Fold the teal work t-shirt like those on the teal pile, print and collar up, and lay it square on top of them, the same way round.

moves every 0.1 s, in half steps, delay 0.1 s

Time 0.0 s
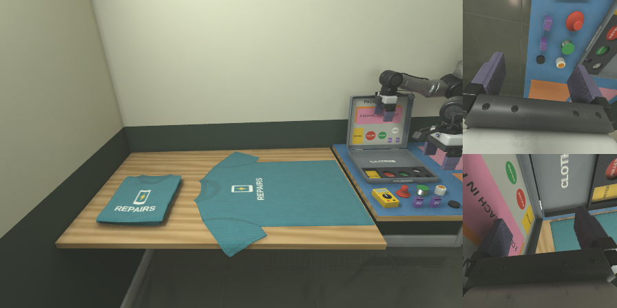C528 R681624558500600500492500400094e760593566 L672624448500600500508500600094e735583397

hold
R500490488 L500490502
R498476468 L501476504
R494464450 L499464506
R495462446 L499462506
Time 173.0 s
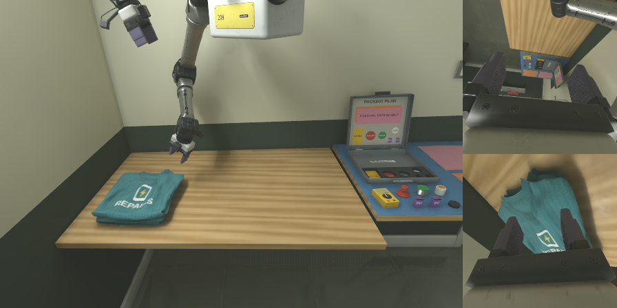C528 R435642520460588524576547455062e444562580 L431519494534594497508500600094e459474427

R576470481499500496519
R576472483
R570474484500500498514
R560478486498500498500
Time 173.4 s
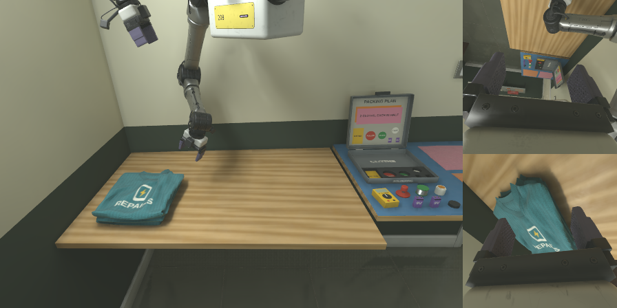C528 R450637516461589523577545455090e449564580 L431519494534594497508500600094e459474427

R547482488498500498500
R527490494
hold
hold
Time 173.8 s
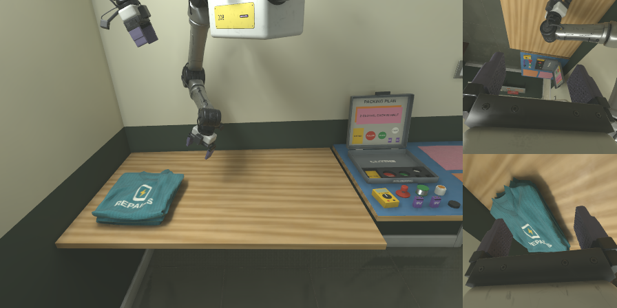C528 R459633514462590522577543454094e454566579 L431519494534594497508500600094e459474427

R500500502
hold
hold
hold
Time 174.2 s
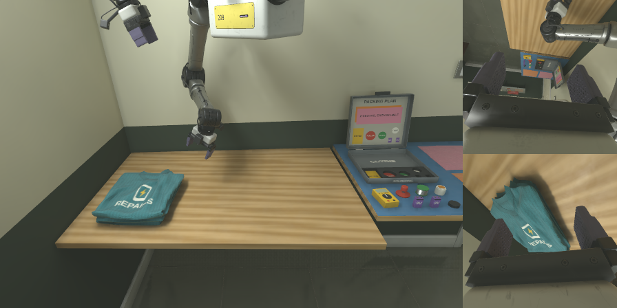C528 R459633514462590522577544454094e454566579 L431519494534594497508500600094e459474427

hold
hold
hold
hold
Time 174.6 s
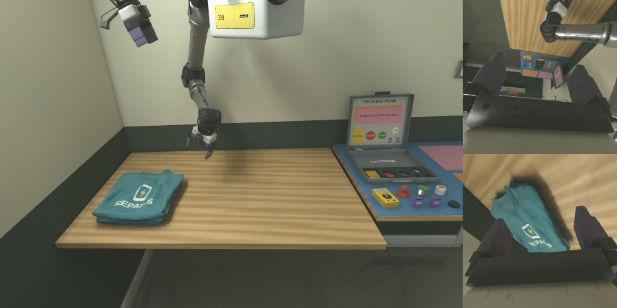C528 R459633514462590522577544454094e454566579 L431519494534594497508500600094e459474427

done
